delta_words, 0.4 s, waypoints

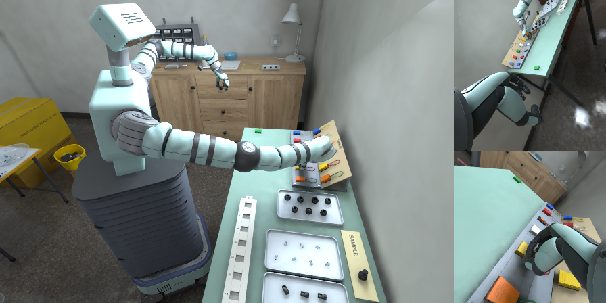R 262 667 716, -16 99 1, 18 2 98, 0, tips 15 33 88, 17 42 88, 5 37 60. L -57 525 1231, 0 100 0, -75 0 66, 16, tips 14 -19 90, 14 -60 92, 5 -36 62. Base. Camera 688, -4 62 79, 100 6 0

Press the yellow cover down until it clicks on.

R right 4 down 4 tipaway 0t504524484i505480483m500500495 L right 5 down 3 tipaway 0 open 1t501500501i500500500m500499500 B500500500
